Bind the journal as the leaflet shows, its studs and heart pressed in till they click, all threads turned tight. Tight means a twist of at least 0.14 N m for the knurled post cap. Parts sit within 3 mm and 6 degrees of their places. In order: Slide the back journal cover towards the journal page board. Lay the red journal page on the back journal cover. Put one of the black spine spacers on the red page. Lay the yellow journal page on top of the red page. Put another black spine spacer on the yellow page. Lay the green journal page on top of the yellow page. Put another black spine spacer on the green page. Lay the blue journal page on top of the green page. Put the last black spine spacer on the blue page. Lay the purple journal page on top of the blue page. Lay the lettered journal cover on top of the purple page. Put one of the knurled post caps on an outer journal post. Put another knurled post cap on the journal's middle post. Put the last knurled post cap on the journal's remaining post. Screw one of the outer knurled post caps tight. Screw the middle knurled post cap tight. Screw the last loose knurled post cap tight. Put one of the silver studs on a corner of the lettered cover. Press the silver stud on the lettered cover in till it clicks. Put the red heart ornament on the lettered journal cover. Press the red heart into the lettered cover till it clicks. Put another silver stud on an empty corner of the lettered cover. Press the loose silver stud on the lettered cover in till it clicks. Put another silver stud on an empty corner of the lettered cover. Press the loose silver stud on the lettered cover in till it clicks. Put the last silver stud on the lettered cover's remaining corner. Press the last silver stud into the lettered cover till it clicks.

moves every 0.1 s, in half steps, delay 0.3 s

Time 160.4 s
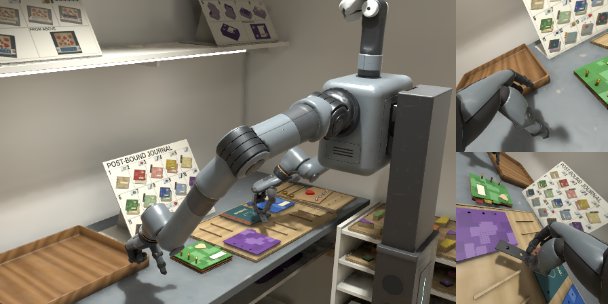C517 R529688701496600500400496495000t517536622i524556622m506545563r486542556e631619741 L450692608516597520580499440064t517508623i529399625m506456575r487460566e511587539

R424498420498478501500
R425498421498478501500
R425496421500478500500e403500465
R424498420500478500500e401494459
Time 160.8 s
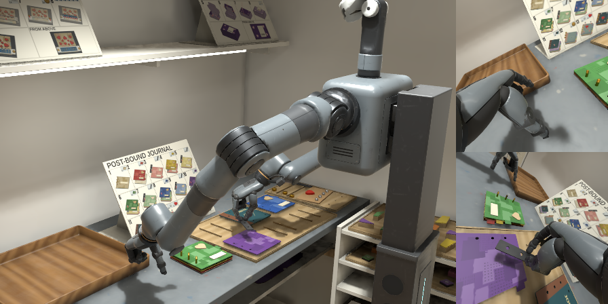C517 R515688686496600500402496481000t517536622i524556622m506545563r486542556e615623738 L450692608516597520580499440064t517508623i529399625m506456575r487460566e511587539

R424498420500480503500e407490453
R425498421500480503500e411486445
R425496421500478500500
R426498423500478500500
